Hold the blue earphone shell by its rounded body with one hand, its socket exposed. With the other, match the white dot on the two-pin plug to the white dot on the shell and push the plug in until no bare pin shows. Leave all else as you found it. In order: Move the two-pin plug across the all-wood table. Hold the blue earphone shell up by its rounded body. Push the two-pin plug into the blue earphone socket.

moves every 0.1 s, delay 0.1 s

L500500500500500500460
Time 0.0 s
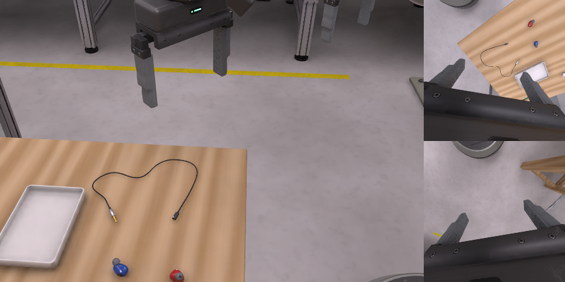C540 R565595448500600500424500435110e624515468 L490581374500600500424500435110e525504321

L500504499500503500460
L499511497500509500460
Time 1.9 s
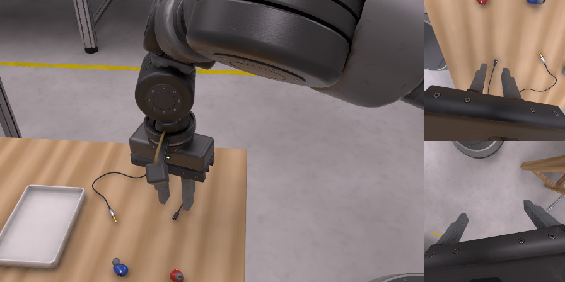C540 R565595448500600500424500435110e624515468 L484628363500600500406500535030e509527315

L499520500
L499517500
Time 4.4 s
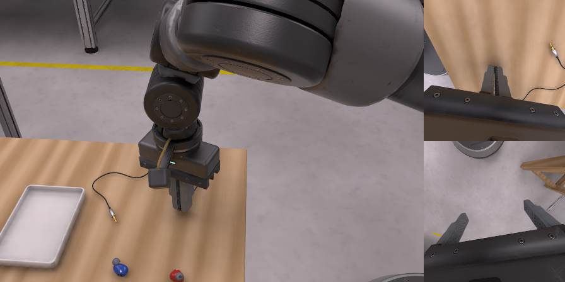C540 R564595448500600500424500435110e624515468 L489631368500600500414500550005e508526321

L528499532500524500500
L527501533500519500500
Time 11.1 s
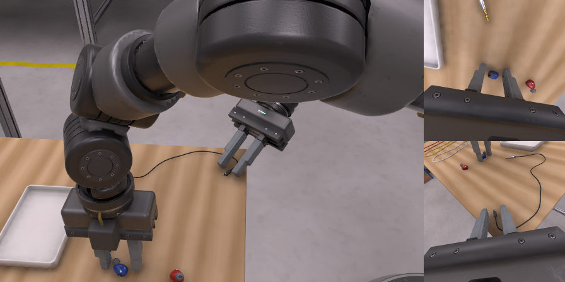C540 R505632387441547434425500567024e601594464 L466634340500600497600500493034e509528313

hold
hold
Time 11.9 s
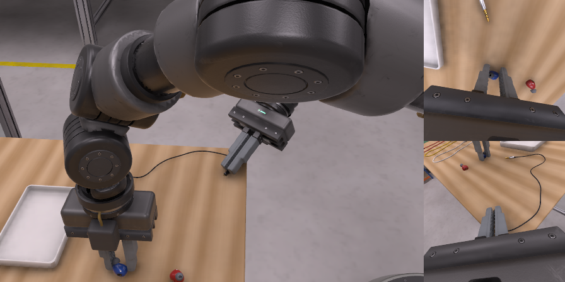C540 R505632388441547434425500567004e601594464 L466634340500600497600500493020e509527313

R505497505500504500500 L505484505500490500500
R507498508500506500500 L509484511500480500500
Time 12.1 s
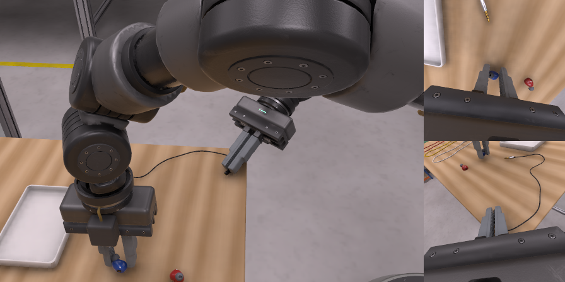C540 R506632388440547435427500568004e602594465 L467631340500600497600500499020e510526313

R507499508500506500500 L514486517499469500500
R506500506500505500500 L518489522499460500500
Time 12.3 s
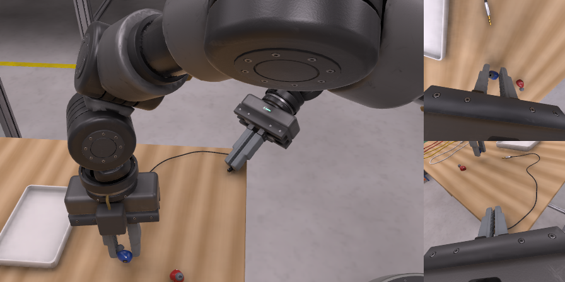C540 R508632390437547438430500571004e604595468 L469628344501600497598500519020e511524313

L520493524500456500500
R501500501 L521495525500454500500
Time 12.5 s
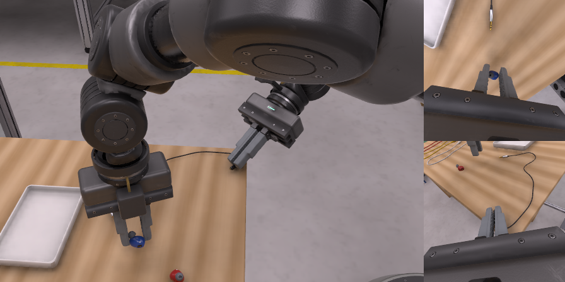C540 R508632391435547440432500573004e604596469 L473626349502600497588500548020e511524313

L522498526500454500500
L523500528500454500500
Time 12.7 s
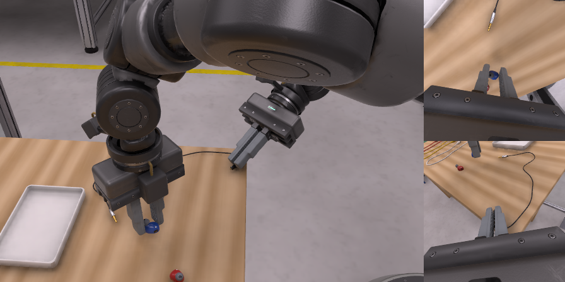C540 R508632391436547440432500573004e604596469 L477626354502600497568500573020e511525313

L523502529500454500500
L523502528501454500500
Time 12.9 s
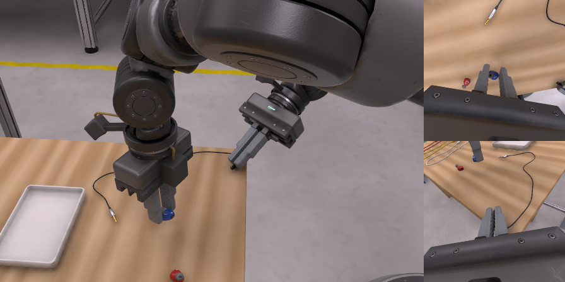C540 R508632391436547440432500573004e604596469 L482626360503600498542501591020e510526315

L524502528501454500500
L524502528501454500500
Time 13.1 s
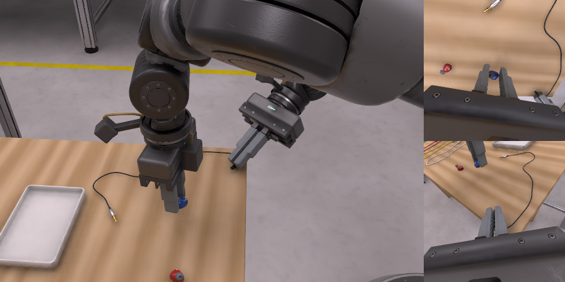C540 R508632391436547440432500573004e604596469 L487627365503600500511500599020e509526316

L524502529500454499500
L523502529500454499500
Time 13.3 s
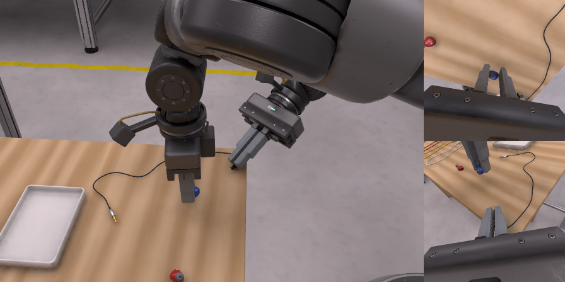C540 R508632391436547440432500573004e604596469 L491627371503600501480500598020e508527319

L523503528500456500500
L522505527500461500500
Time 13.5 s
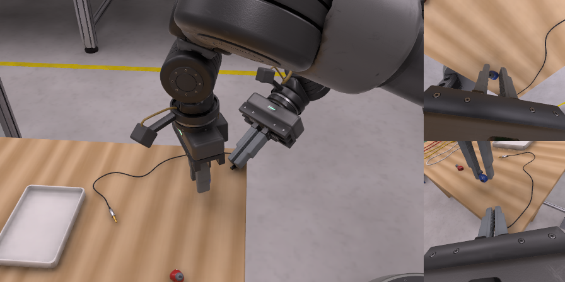C540 R508632391436547440432500573004e604596469 L496628377503600501451500587020e507526323

L519510523501472500500
L514515517501484499500
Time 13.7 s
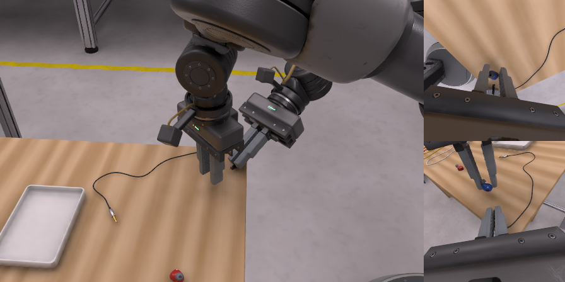C540 R508632391436547440432500573004e604596469 L500629382502600502433500574020e506526328

L508516509501492500500
L503513503500497500500
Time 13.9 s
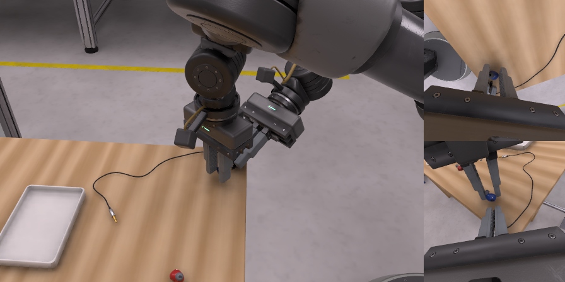C540 R508632391436547440432500573004e604596469 L502633384502600503429500570020e505528331

L501509501
L500505501
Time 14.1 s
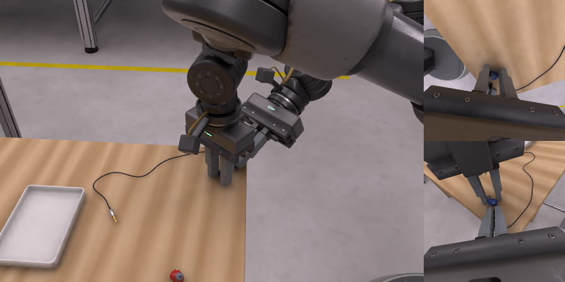C540 R508632391436547440432500573004e604596469 L502635384502600502428500569020e504529332

hold
hold
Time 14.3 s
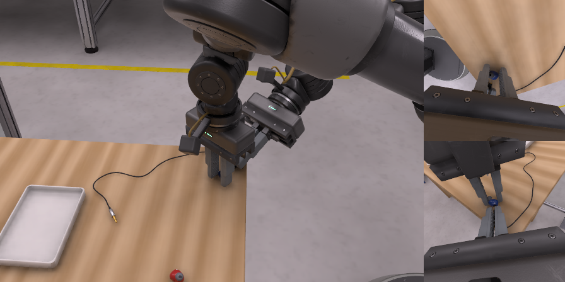C540 R509632391436547440432500573004e604596469 L502635384502600503428500569020e504529332

L500504500
hold
R499500501
R499501501
R499501501
hold
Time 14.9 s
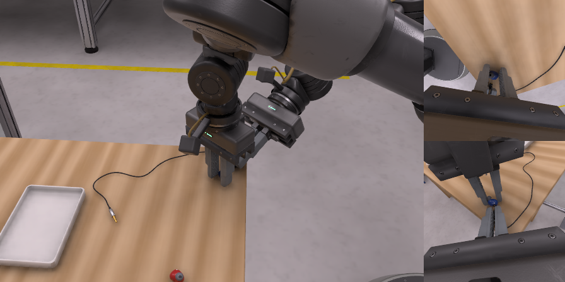C540 R508632391436547440432500573004e604596469 L502635384502600503428500569020e504529332

hold
R498500499499499499500
R497499498498498497500
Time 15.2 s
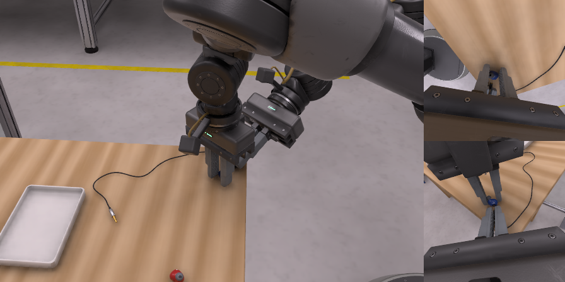C540 R508632391436547439431500573004e604596469 L502635384502600503428500569020e504529332

R496499497
R497500498499499498500
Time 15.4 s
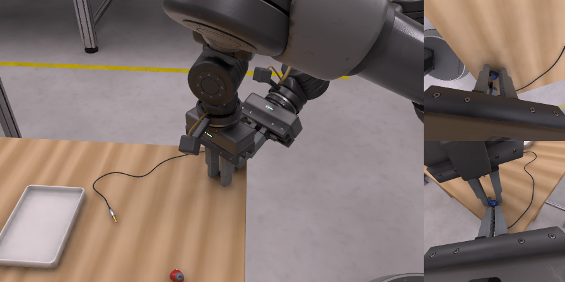C540 R507631390438548438430503572004e603595467 L502635384502600503428500569020e504529332

R498501499
L500504500
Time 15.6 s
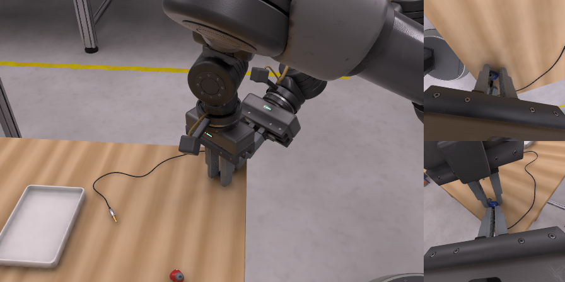C540 R507632390438548437430504571004e603595467 L502635384502600503428499569020e504529332

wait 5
R499501499
hold
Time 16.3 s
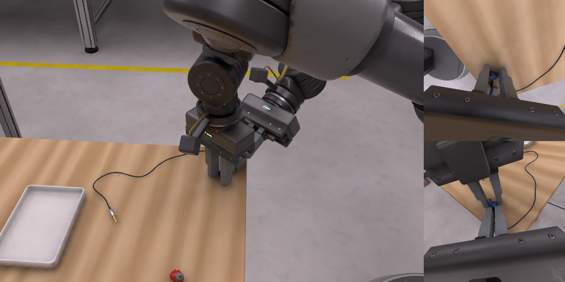C540 R507632390438548437430504571004e603595466 L502635384502600503428499569020e504529332

hold
R500500501
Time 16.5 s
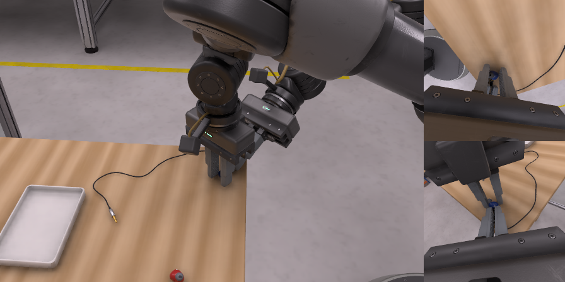C540 R507632389438548437430504571004e603595466 L502635384502600503428499569020e504529332

hold
hold
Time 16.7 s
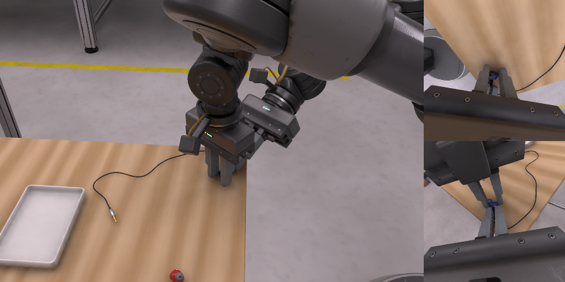C540 R507632390438548437430504571004e603595466 L502635384502600503428499569020e504529332

R498500499
hold
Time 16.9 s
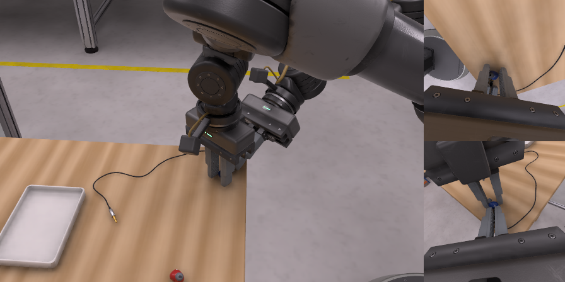C540 R507632390438548437430504571004e603595466 L502635384502600503428500569020e504529332

R498500498
R498500498
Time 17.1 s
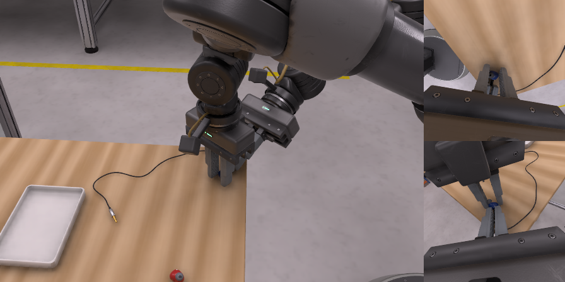C540 R507632389438548438430504572004e602595466 L502635384502600503428499569020e504529332

hold
L500504500
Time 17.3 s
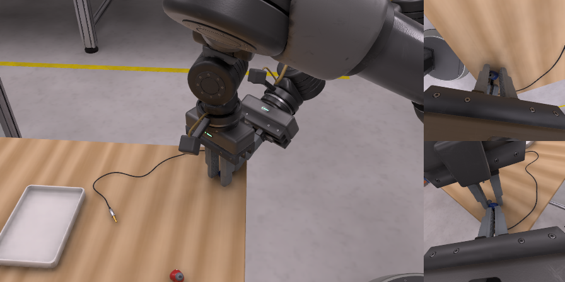C540 R506632389438548438430503572004e602594465 L502635384502600503428500569020e504529332

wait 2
R498500499
R498500498
R496500497
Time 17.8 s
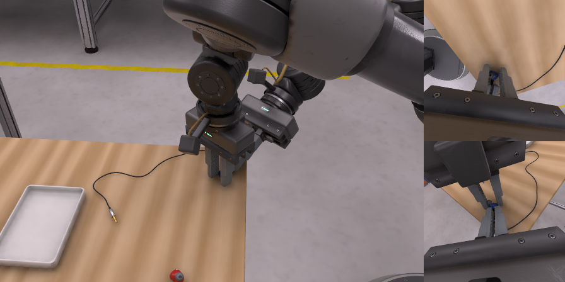C540 R506632389439548438430504571004e602594465 L502635384502600503428500569020e504529332

R495500496
R494500495
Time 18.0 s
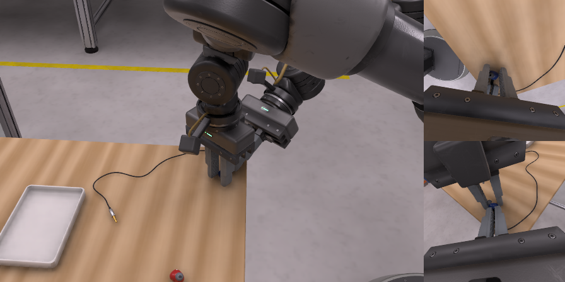C540 R506632389439549438430504571004e602594465 L502635384502600502428499569020e504529332

R494500494
R493500493
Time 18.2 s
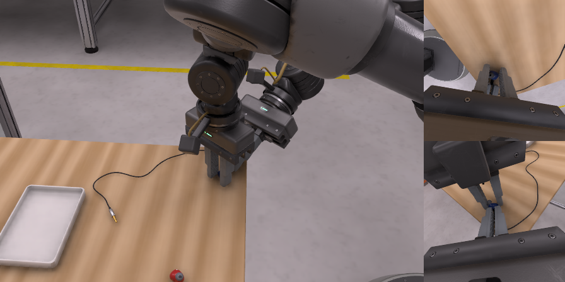C540 R506632389439549438430504571004e602594464 L502635384501600502428499569020e504529332

R492500493
R492500493
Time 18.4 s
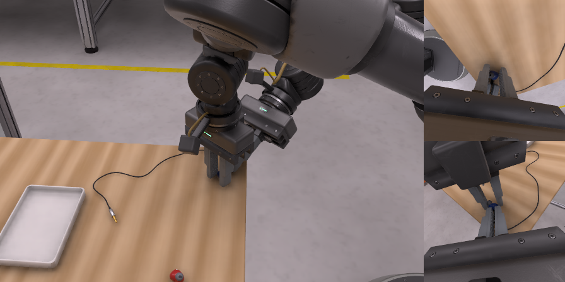C540 R505632388439549438430504571004e601594464 L501635384501600502428499569020e504529332

R492500493 L503504502
R493500493
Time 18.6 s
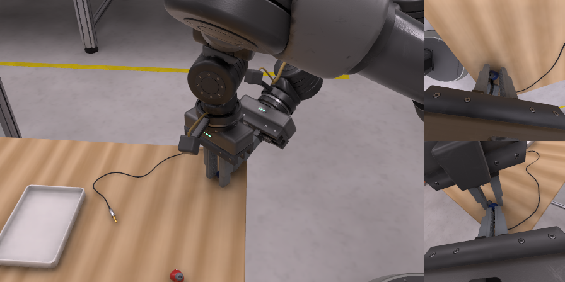C540 R505632388439549438430504571004e601593463 L501635384500600502427499569020e504529332

hold
hold
R495500495 L503502502
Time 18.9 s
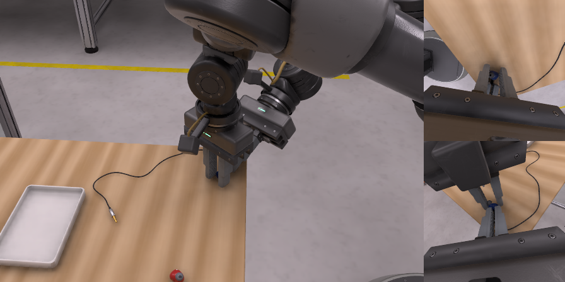C540 R505632388439549438430504571004e601593463 L501635384500600502427499569020e504529332

R496500496 L502501501
R497500498
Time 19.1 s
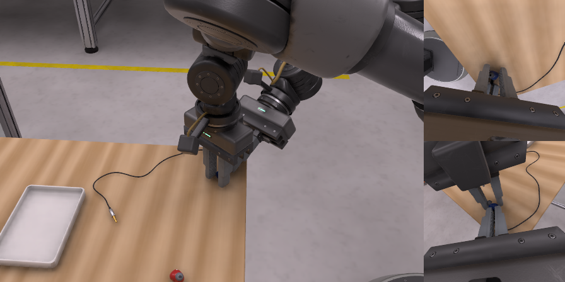C540 R505632388439549438430504571004e601593463 L501635383501600502428499569020e504529332

R499500500499500502517
hold
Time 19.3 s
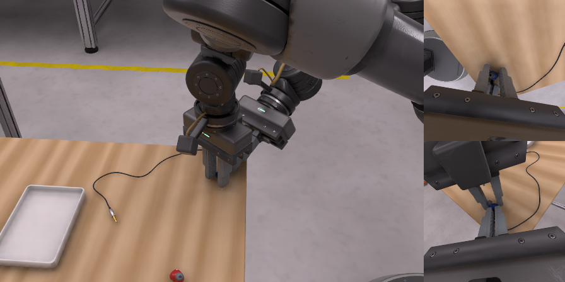C540 R505632388439548438430504571004e601594464 L501635383501600502428500569020e504529332

hold
hold
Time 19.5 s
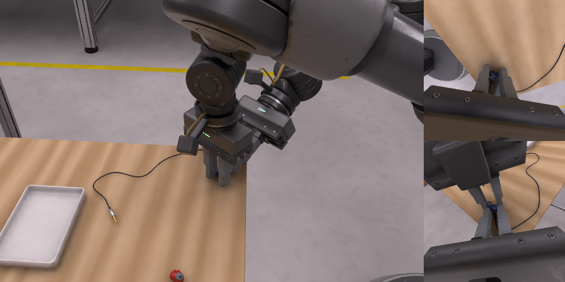C540 R505632388438548437430503571021e601594464 L501635384502600502428500569020e504529331

hold
hold
hold
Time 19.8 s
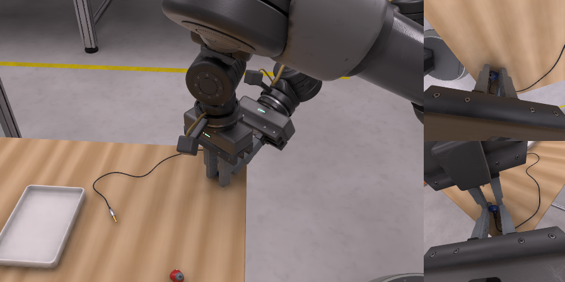C540 R505632388438547437430503571021e601594464 L501635384502600503428500569020e504529331

hold
R501499501
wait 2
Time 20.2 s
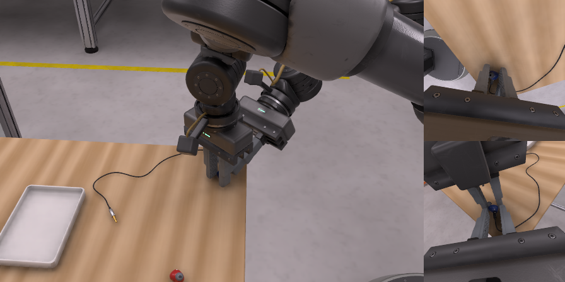C540 R505631388438547437430503571021e602594464 L501635384502600503428500569020e504529331

hold
R501498501 L500501500500500500516
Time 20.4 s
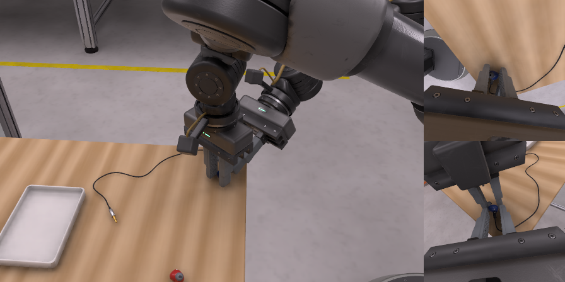C540 R505631388438547437430503571021e602594464 L501635384502600502428500569020e504529331

R503494503 L500500500
R507486507 L500498500
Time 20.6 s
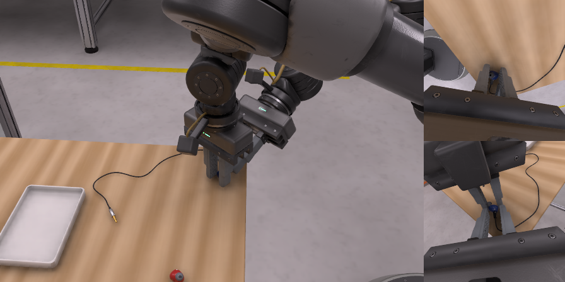C540 R505630389438547437430503571021e602594465 L501635384502600503428500569025e504529331

R511479511 L500493500
R515472515 L500485500
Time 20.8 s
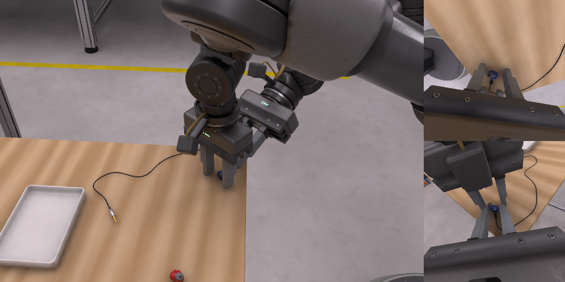C540 R507627391438548437430503571021e603592468 L501634384502600503428500569036e504528331

R519467518 L500477499
R521465519 L498468498
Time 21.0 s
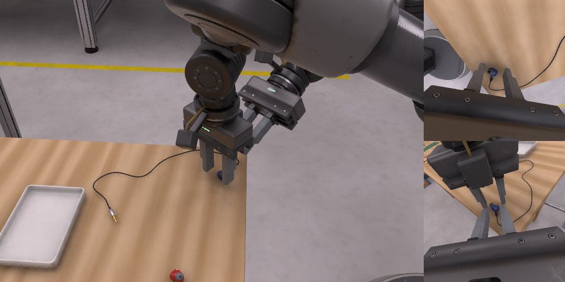C540 R511620394438547438430503572021e605588474 L501629384502600503428500569036e506526330

R519467518 L497461496e512484485
R515475514 L496457495
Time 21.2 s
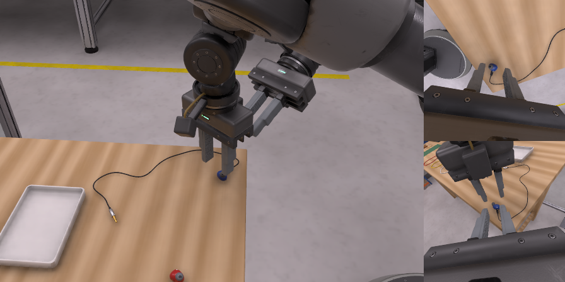C540 R515613398438547438430503572021e608585479 L501622383502600503428500569036e509522327

R510484509 L495458495
R505492505 L496467496
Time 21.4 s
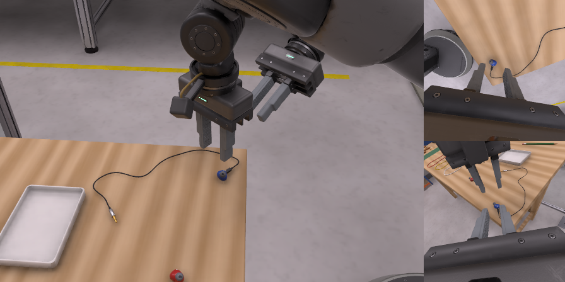C540 R517610400438547438430503572021e609582482 L500613382502600503428499569036e512519323

L497478498
L498490499
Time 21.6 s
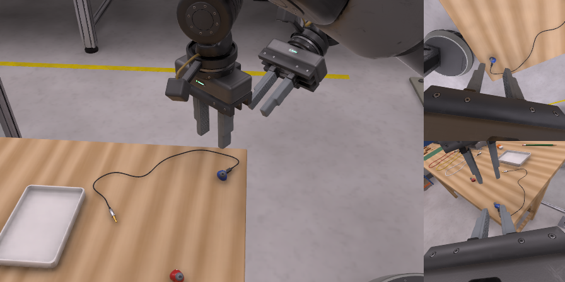C540 R518609401438547437430503571021e610582482 L499608381502600503428500569036e514517322

hold
hold
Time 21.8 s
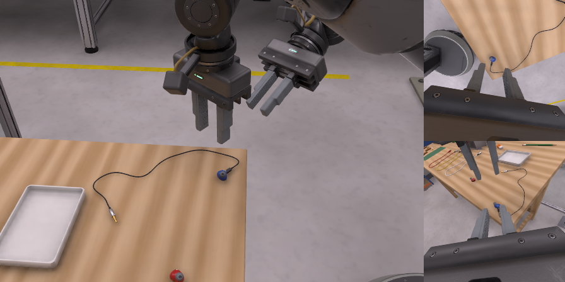C540 R517609401438548437430503571021e610582482 L499607381502600503428500569036e514516322

hold
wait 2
R500500499
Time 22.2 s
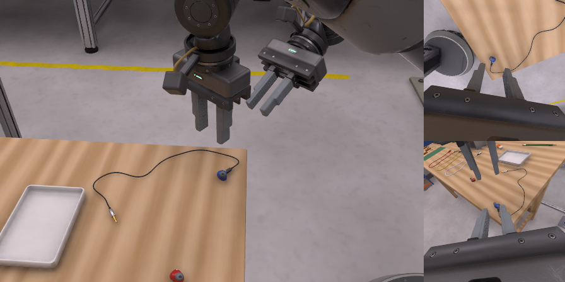C540 R517609401438547437430503571021e610582482 L499607381502600503428500569036e514516322

hold
hold
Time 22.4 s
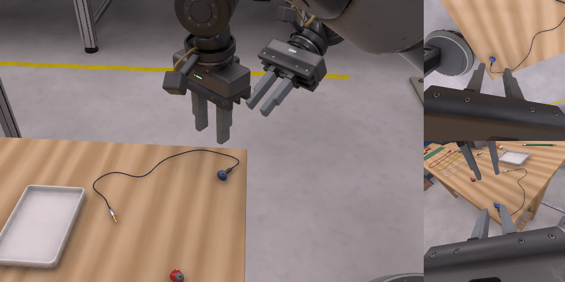C540 R517609400438547437430503571021e610582482 L499607381502600503428500569036e514516322

hold
hold
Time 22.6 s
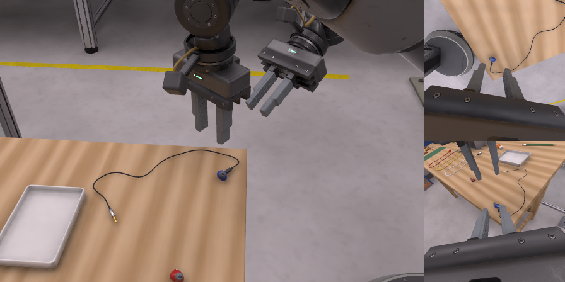C540 R517609400438547437430503571021e610582482 L499607381502600503428500569036e514516322

hold
hold
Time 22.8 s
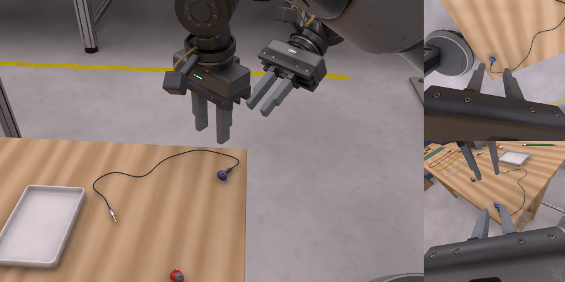C540 R517609401438547437430503571021e610582482 L499607381502600503428500569036e514516322

hold
hold
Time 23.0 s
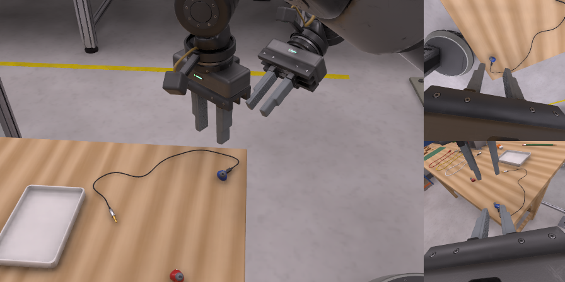C540 R517609400438547437430503571021e610582482 L499607381502600503428500569036e514516322

hold
